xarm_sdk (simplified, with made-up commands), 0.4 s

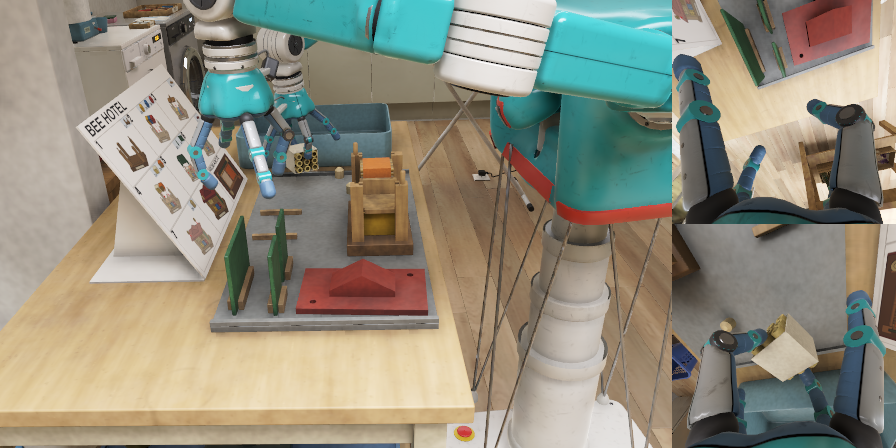R 502 -217 99, -11 -5 -99, 36 -93 1, 53, tips 0 -33 123, 83 0 118, 0 34 123, -81 0 119. L 577 268 245, 0 0 -100, -95 -32 0, 68, tips 0 41 123, 95 0 110, 0 -41 123, -96 0 109. Base. Camera 514 966 515, -6 -89 -45, -100 9 -4
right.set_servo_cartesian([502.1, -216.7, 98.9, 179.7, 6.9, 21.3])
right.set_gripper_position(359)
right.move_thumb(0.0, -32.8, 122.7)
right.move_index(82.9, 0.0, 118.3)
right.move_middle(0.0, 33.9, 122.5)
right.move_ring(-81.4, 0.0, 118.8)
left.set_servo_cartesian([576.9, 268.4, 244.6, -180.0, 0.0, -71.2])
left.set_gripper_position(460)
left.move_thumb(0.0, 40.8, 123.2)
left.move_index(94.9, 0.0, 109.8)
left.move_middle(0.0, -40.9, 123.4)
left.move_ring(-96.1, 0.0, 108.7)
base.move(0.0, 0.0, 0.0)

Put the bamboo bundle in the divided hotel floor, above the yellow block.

right.set_servo_cartesian([500.5, -212.9, 180.3, 179.7, 7.0, 22.6])
right.set_gripper_position(260)
right.move_thumb(0.0, -24.1, 120.4)
right.move_index(78.7, 0.0, 120.9)
right.move_middle(0.0, 20.4, 118.8)
right.move_ring(-77.9, 0.0, 120.7)
left.set_servo_cartesian([576.7, 268.6, 244.2, -180.0, 0.0, -71.2])
left.set_gripper_position(462)
left.move_thumb(0.0, 40.6, 123.2)
left.move_index(96.3, 0.0, 108.5)
left.move_middle(0.0, -41.9, 123.4)
left.move_ring(-96.1, 0.0, 109.0)
